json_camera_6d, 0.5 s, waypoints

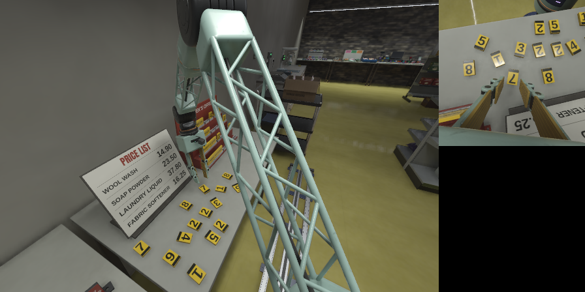R -97 159 899, 20 92 33, -73 36 -58, 48. Base. Head -23 32. Camera 689, 0 -85 -53
{"arm": {"position": [-0.097, 0.159, 0.899], "rotation": [0.654, 0.130, -0.745, -0.731, 0.364, -0.578], "gripper": 0.048}, "base": [0.000, 0.000, 0.000], "head": [-0.403, 0.557]}

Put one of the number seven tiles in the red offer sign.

{"arm": {"position": [-0.099, 0.175, 0.901], "rotation": [0.642, 0.101, -0.760, -0.735, 0.362, -0.573], "gripper": 0.048}, "base": [0.000, 0.000, 0.000], "head": [-0.402, 0.557]}
